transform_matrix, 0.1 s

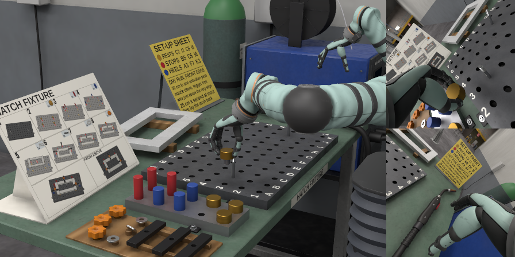R 408 -437 189, 0 0 -100, 100 -9 0, 81, tips 13 -10 103, 18 89 104, 3 90 105. L 449 285 105, 0 0 -100, -100 8 0, 29, tips 12 -19 104, 18 -61 105, 3 -60 105. Base. Camera -166 1516 623, 48 -82 -32, -86 -50 0
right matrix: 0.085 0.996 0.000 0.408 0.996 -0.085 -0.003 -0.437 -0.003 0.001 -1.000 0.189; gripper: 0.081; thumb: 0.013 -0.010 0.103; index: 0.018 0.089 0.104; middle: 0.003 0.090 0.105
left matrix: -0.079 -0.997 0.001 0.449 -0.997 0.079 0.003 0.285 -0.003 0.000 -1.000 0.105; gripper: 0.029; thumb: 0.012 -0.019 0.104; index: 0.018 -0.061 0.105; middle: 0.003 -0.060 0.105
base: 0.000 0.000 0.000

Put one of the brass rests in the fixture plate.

right matrix: 0.085 0.996 0.000 0.407 0.996 -0.085 -0.003 -0.437 -0.003 0.001 -1.000 0.189
left matrix: -0.235 -0.972 -0.006 0.443 -0.972 0.235 -0.005 0.249 0.006 0.005 -1.000 0.105; gripper: 0.014; thumb: 0.014 -0.037 0.099; index: 0.018 -0.049 0.102; middle: 0.004 -0.055 0.103
